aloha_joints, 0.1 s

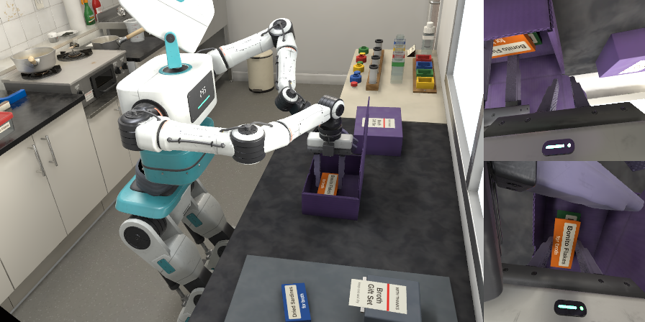R joints 86 3 -87 62 -94 90 -32, 534 4 35, 0 0 -100, 100 0 0, 57. L joints 111 29 -124 116 36 -66 109, 593 119 114, 82 0 -57, 0 100 0, 30. Torso joints 288. Base. Camera 674 -1188 832, -29 81 -51, 95 29 -8
[1.935, 0.510, -2.156, 2.028, 0.623, -1.158, 1.896, 0.24, 1.507, 0.061, -1.527, 1.081, -1.647, 1.579, -0.555, 0.44, 0.288, 0.000, 0.000, 0.000]

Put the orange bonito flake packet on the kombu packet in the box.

[1.935, 0.510, -2.156, 2.028, 0.623, -1.158, 1.896, 0.24, 1.506, 0.061, -1.527, 1.082, -1.648, 1.577, -0.555, 0.56, 0.288, 0.000, 0.000, 0.000]
